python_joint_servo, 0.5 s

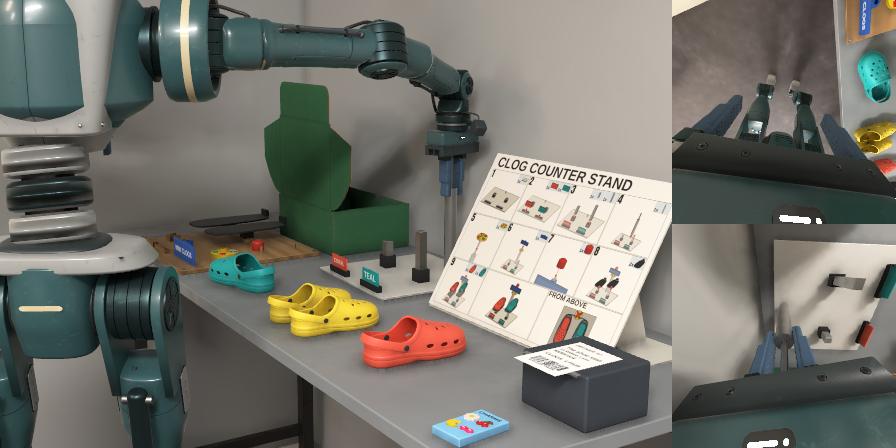R joints 86 69 -108 43 -75 74 -70, 428 -662 969, 0 0 -100, -68 73 0, 24. L joints 107 24 -101 132 -81 77 -75, 271 51 1077, 0 0 -100, 0 -100 0, 110. Torso joints 493. Base. Camera -1431 -455 1294, 98 1 -21, 1 -100 -1
right.servo_j([1.497, 1.203, -1.876, 0.755, -1.306, 1.297, -1.229])
right.gripper.move(0.024)
left.servo_j([1.861, 0.425, -1.755, 2.304, -1.413, 1.350, -1.303])
left.gripper.move(0.110)
torso.move(0.493)
base.move(0.000, 0.000, 0.000)

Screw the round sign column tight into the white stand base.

right.servo_j([1.493, 1.198, -1.871, 0.748, -1.307, 1.299, -1.197])
right.gripper.move(0.016)
left.servo_j([1.861, 0.425, -1.755, 2.303, -1.412, 1.351, -1.304])
